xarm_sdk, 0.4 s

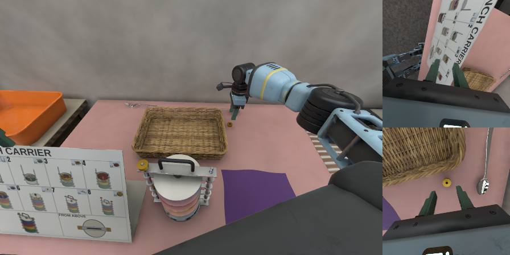R 634 -394 887, 0 2 -100, 93 -36 -1, 48. L 440 279 1131, 0 0 -100, 97 -25 0, 32. Base. Head -18 46. Camera 162 -25 1370, 66 -22 -72, -31 -95 0
right.set_servo_cartesian([634.2, -394.0, 886.7, -179.7, -0.8, 68.9])
right.set_gripper_position(369)
left.set_servo_cartesian([439.6, 279.2, 1131.4, -179.9, 0.1, 75.8])
left.set_gripper_position(250)
base.move(0.0, 0.0, 0.0)
head.move(-18.1, 45.9)

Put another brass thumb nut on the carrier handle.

right.set_servo_cartesian([635.7, -394.0, 878.4, -179.9, -0.8, 68.8])
left.set_servo_cartesian([439.5, 279.2, 1131.4, -179.9, 0.1, 75.8])
base.move(0.0, -0.2, 0.0)
